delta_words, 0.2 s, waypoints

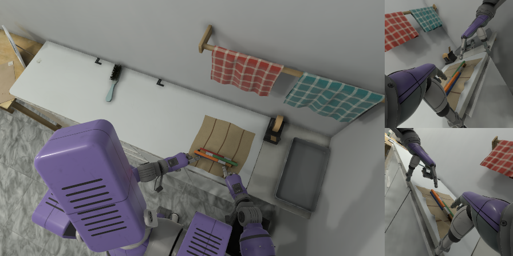R 68 1127 180, -10 92 37, -29 -39 88, 72, tips 15 -12 123, 15 105 124, 6 44 74, -10 41 66. L -110 1127 257, 34 92 19, -84 39 -38, 71, tips 15 12 123, 15 -105 124, 6 -43 74, -10 -40 66. Base. Camera 1965, -8 93 36, 100 8 0

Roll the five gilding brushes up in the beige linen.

R left 4 down 8 near 2 tipaway 4 cw 3 tipleft 1 open 1t500500500i501500500m500500500r500500500 L right 2 down 8 near 3 tipaway 2 ccw 4 tipright 4 open 1t500500500i500500500m500500500r500500500 B500500500
